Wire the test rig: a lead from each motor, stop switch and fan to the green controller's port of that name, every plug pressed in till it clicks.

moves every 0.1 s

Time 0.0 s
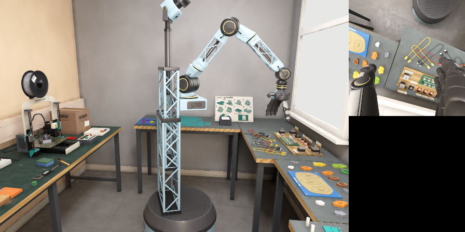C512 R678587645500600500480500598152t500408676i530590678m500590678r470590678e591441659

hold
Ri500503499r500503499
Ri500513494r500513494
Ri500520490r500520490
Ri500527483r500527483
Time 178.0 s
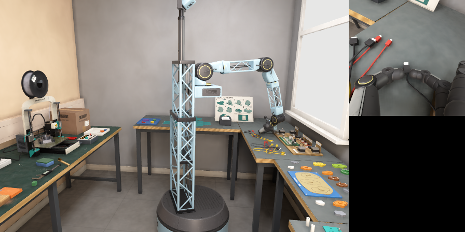C512 R708658783489566575595485528010t500482658i530625657m500516661r470624658e677503730

Rt500505497i500498502m500489494r500499501
Rt500512492i500495505m500479486r500496503
Rt500517489i500491507m500472480r500492506
Ri500492507r500492506
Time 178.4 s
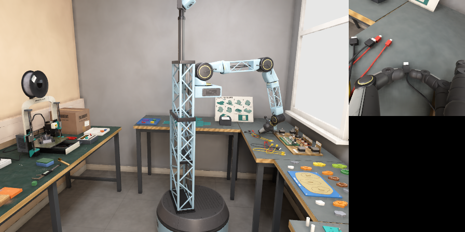C512 R708658783489566575595485528010t500482658i530619662m500515660r470620661e677503730

Rt500518489i500492506m500470480r500492506
Ri500492506r500492506
R499498499t500519488i500492505m500471480
R499494500i500492505r500492506
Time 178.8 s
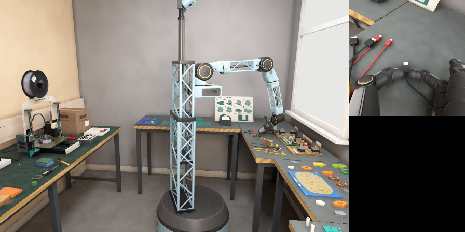C512 R708657783489566575595485528009t500482659i530609669m500514661r470616664e677502730

R499488500i500494504r500492505
R500484500i500493504r500492505
R500488500t500516489m500475483r500492505e498489503
Rt500513492i500495503m500480488r500492505
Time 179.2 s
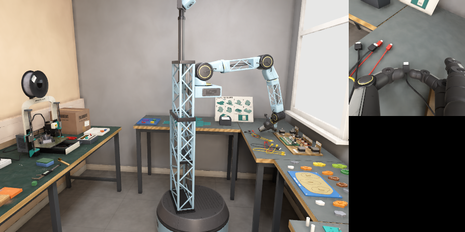C512 R708652783489566575595485527009t500482659i530601674m500514661r470606671e676497730

R500500500t500509494i500495502m500485491r500492505
Ri500497501r500492504
Ri500499500r500495502
Ri500499500
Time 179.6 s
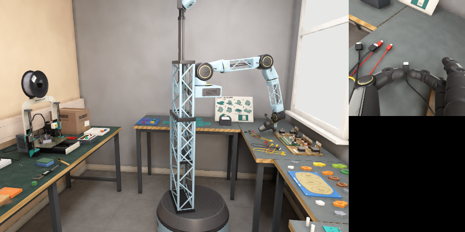C512 R708652783488566575595486528009t500482658i530597676m500514661r470596676e676498731

R498504504t500507496i500498501m500489494r500498501
R496511510t500506497m500491495
R496515511t500505497i500498501m500493496
R498514506t500504497i500499500m500494496
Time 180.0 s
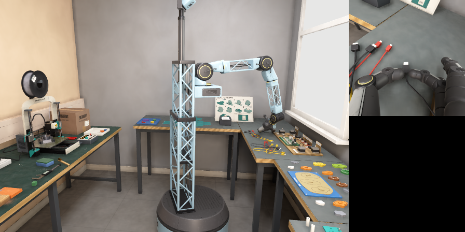C512 R707656786489565575595485528009t500482659i530595677m500514661r470597675e676500731

R498512501i500500499r500498500
R499510502t500504498i500501499
R500508503
R500506503
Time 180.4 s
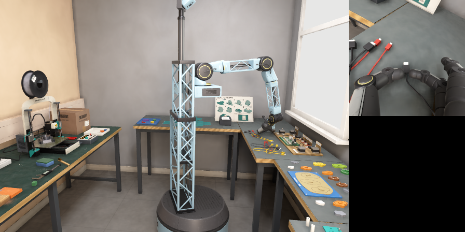C512 R706657787492566575594480527010t500482658i530595676m500515661r470599673e677501730

R500506503
R500506503
hold
hold
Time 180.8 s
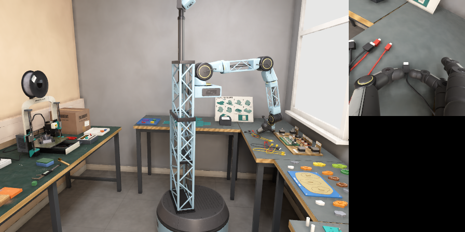C512 R706657787493566575594480526010t500482658i530595676m500515661r470600673e677501730

Rt500508496i500506497m500487493r500501500
Rt500514492i500507497m500478486r500503500
Rt500519488i500504498m500471480r500500501
R501505502i500498501r500497502
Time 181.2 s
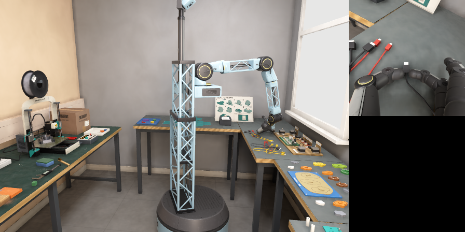C512 R706657787492566575594481527009t500482659i530600673m500514660r470602673e677501730

R501501502i500496502r500494503
R501497502i500496502r500493503
R500491502
R499486502e498492508
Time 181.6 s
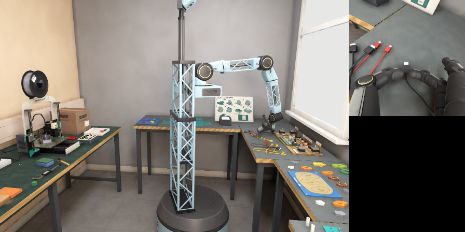C512 R706655787490566575595484527009t500482659i530596675m500514660r470597675e676499731

R499489501t500518488i500498501m500472481r500496502e498493507
Rt500515491i500495502m500477486r500495502
Rt500512493i500493503m500482490r500493503
Rt500510494i500496502m500485491r500496502
